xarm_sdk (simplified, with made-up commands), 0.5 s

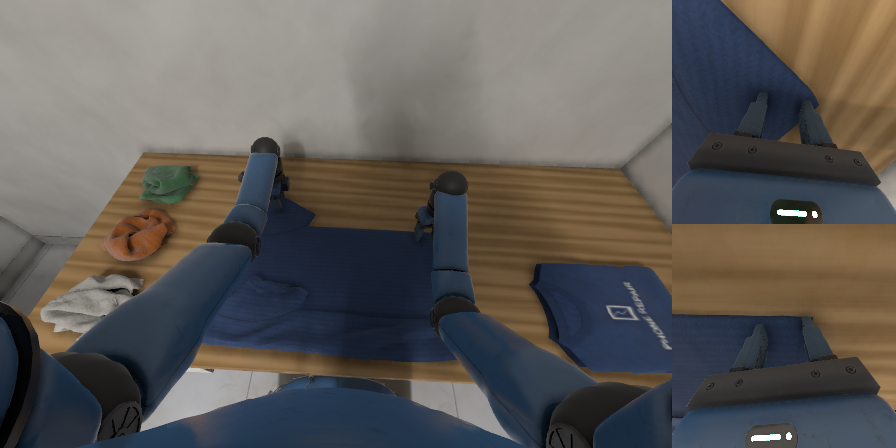R 587 -256 815, 1 0 -100, 19 -98 0, 49. L 693 228 815, 0 0 -100, 100 0 0, 46. Base. Head 3 54. Camera 102 4 1531, 58 3 -81, 5 -100 0
right.set_servo_cartesian([586.6, -255.9, 814.7, -179.9, -0.3, 10.9])
right.set_gripper_position(446)
left.set_servo_cartesian([692.6, 228.3, 814.6, 179.8, -0.1, 89.9])
left.set_gripper_position(413)
base.move(0.0, 0.0, 0.0)
head.move(2.9, 54.4)

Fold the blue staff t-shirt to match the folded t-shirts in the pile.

right.set_servo_cartesian([585.7, -251.2, 812.3, -179.5, -0.1, 10.8])
right.set_gripper_position(355)
left.set_servo_cartesian([688.5, 229.1, 812.3, 179.7, -0.1, 89.9])
left.set_gripper_position(323)
base.move(0.1, 0.0, 0.0)
head.move(2.8, 54.4)
